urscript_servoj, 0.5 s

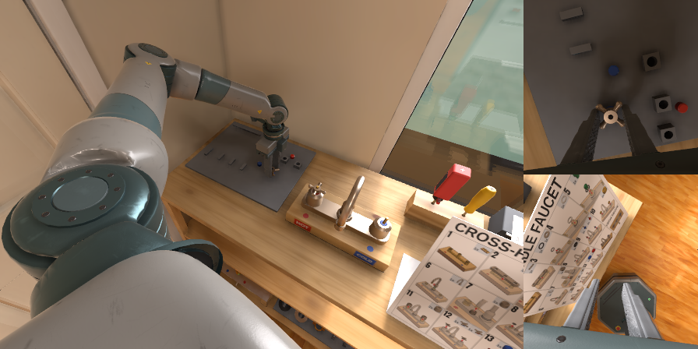R joints 104 58 -95 129 -80 90 -54, 463 -275 307, 0 0 -100, -82 -58 0, 40. L joints 82 65 -110 93 -96 62 -48, 556 487 39, 0 0 -100, 98 19 0, 38. Torso joints 763. Base. Head 47 48. Camera 109 59 706, 45 49 -75, 73 -68 0
servoj([1.8202, 1.0102, -1.6627, 2.2584, -1.3998, 1.5755, -0.9419]) # right
rq_move(176) # right
servoj([1.4239, 1.1263, -1.9166, 1.6305, -1.6728, 1.0904, -0.8356]) # left
rq_move(178) # left
set_torso([0.763])
set_base([0.000, 0.000, 0.0000])
set_head([0.8250, 0.8402])

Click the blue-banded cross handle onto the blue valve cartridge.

servoj([1.4541, 1.1429, -1.9022, 1.6539, -1.6614, 1.1350, -0.8360]) # left
rq_move(201) # left
set_base([0.000, 0.000, 0.0001])
